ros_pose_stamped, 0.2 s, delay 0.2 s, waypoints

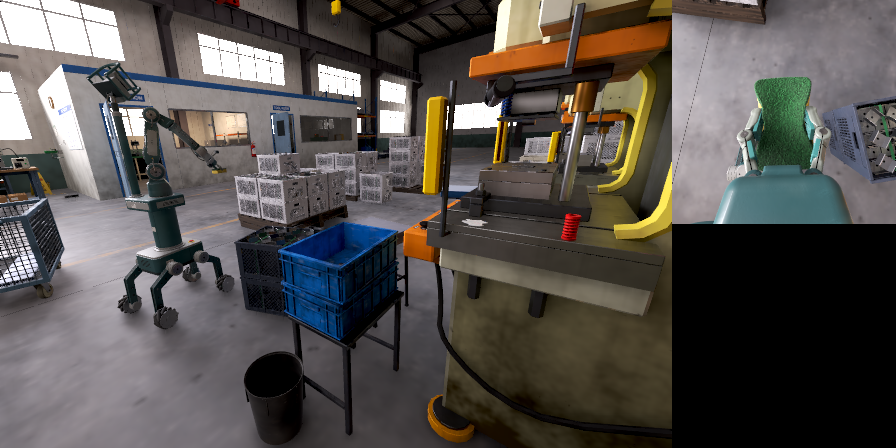R 417 -165 980, 70 -1 -72, 0 -100 1, 43. Base. Camera -1160 -2007 1174, 85 44 -29, 45 -89 -4
pose: {position: {x: 0.4168, y: -0.1651, z: 0.9804}, orientation: {x: 0.926, y: 0.000, z: 0.377, w: 0.003}}
gripper: {position: 0.0434}
base: {forward: 0.0000, left: 0.0000, turn_left: 0.000}

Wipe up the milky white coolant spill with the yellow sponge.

pose: {position: {x: 0.4171, y: -0.1653, z: 0.9805}, orientation: {x: 0.926, y: 0.000, z: 0.377, w: 0.003}}
gripper: {position: 0.0415}
base: {forward: -0.0516, left: -0.0070, turn_left: 0.052}
